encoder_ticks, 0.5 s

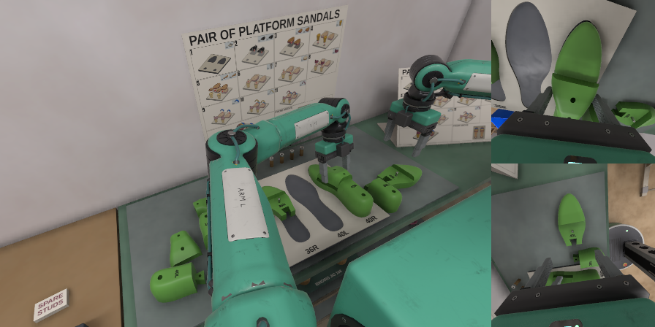R joints 103 77 -95 124 -84 94 -43, 450 -381 169, 0 0 -100, -100 -1 0, 85. L joints 89 -13 -96 63 -74 87 -102, 518 -214 74, -25 -2 -97, 7 -100 0, 80. Torso joints 587. Base. Camera 84 257 614, 73 -28 -62, -42 -90 -8
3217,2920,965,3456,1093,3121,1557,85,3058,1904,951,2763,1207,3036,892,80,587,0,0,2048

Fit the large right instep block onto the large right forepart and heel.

3217,2919,964,3454,1093,3120,1556,85,3052,1903,947,2760,1204,3031,889,70,587,0,0,2048
